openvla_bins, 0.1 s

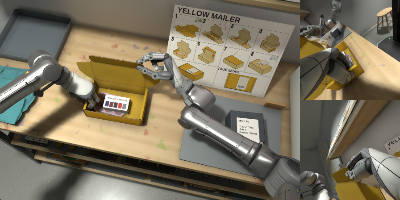R -30 -112 879, -99 -6 12, 4 -99 -15, 0, tips 18 45 134, 25 62 136, 7 56 134, -11 46 60. L -237 11 1006, -1 43 90, -97 -21 9, 4, tips 17 -42 133, 25 -62 135, 7 -62 134, -11 -47 60. Base. Camera 969, 2 -44 -90

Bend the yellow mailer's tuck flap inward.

128 130 128 147 134 122 0 128 128 128 128 128 128 128 128 128 128 128 128 128 128 128 128 128 128 0 128 128 128 128 128 128 128 128 128 128 128 128 128 128 128
